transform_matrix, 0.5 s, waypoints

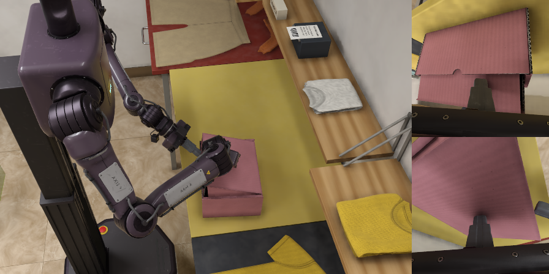R 471 -31 174, 26 43 -86, -86 52 0, 0. L 379 43 143, 70 -44 -56, 53 85 -1, 0. Base. Camera 272 -982 1397, 9 65 -75, 99 -14 -1
right matrix: -0.449 -0.855 0.259 0.471 -0.737 0.518 0.433 -0.031 -0.505 0.003 -0.863 0.174; gripper: 0.000
left matrix: -0.479 0.527 0.702 0.379 0.292 0.850 -0.438 0.043 -0.828 -0.005 -0.561 0.143; gripper: 0.000
base: 0.000 0.000 0.000

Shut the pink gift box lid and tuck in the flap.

right matrix: -0.481 -0.825 0.297 0.431 -0.694 0.565 0.446 -0.039 -0.536 0.008 -0.844 0.187
left matrix: -0.479 0.527 0.702 0.379 0.292 0.850 -0.439 0.043 -0.828 -0.005 -0.561 0.143
